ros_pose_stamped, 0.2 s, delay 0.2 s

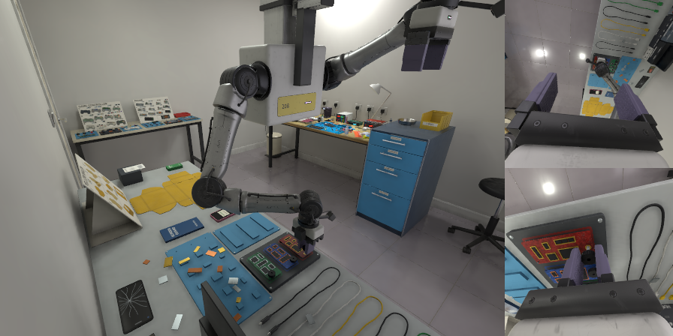R 325 -172 855, -1 0 -100, 100 1 -1, 22. L 508 -52 1435, 0 0 -100, 0 -100 0, 94. Base. Camera 752 -704 1449, -74 54 -40, 59 80 -2
right_pose: {position: {x: 0.3255, y: -0.1725, z: 0.8550}, orientation: {x: -0.702, y: -0.712, z: 0.002, w: 0.003}}
right_gripper: {position: 0.0221}
left_pose: {position: {x: 0.5079, y: -0.0519, z: 1.4352}, orientation: {x: -1.000, y: 0.000, z: 0.000, w: 0.000}}
left_gripper: {position: 0.0940}
base: {forward: 0.0000, left: 0.0000, turn_left: 0.000}

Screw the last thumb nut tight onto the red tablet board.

right_pose: {position: {x: 0.3245, y: -0.1727, z: 0.8470}, orientation: {x: -0.702, y: -0.712, z: 0.002, w: 0.003}}
right_gripper: {position: 0.0108}
left_pose: {position: {x: 0.5079, y: -0.0519, z: 1.4349}, orientation: {x: -1.000, y: 0.000, z: 0.001, w: 0.000}}
